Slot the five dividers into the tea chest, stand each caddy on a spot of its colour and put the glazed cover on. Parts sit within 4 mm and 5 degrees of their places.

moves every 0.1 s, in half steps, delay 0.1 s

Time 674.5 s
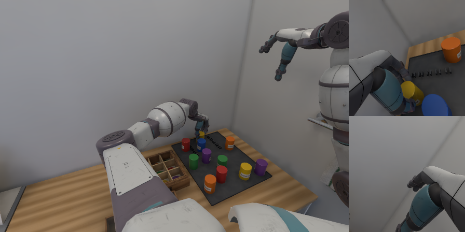C529 R594531412493582556489443581119t521486652i530630654m506630655e635604326 L538644462500600501437501422044t521476653i534413655m509411655e455585350

Lt502484498i499507499m500507498
Lt501484497i499508499m500508498
L500498500
L500486500
L498466499
L492438493
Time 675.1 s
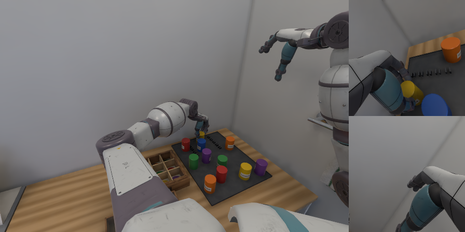C529 R594531413493582556489443582119t521486652i530630654m506630655e635604326 L538644462500600501437501422041t521474653i534413655m509412654e454585350

L482414483500498500500
L465408469500496500500
L444416453500494500500e429458463
L429436438500492500500e416460449
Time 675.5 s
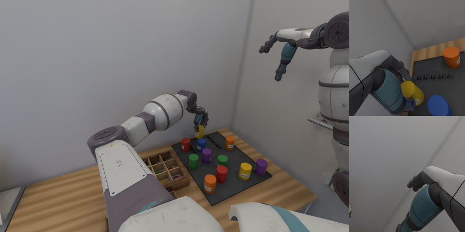C529 R594531413493582556489443582119t521486652i530630654m506630655e635603326 L534629458500600501438501422041t521474653i534413655m509412654e449579348

L419456427498492499500e410466436
L415476423498492499500
L410492423498492499500
L410498420498492499500
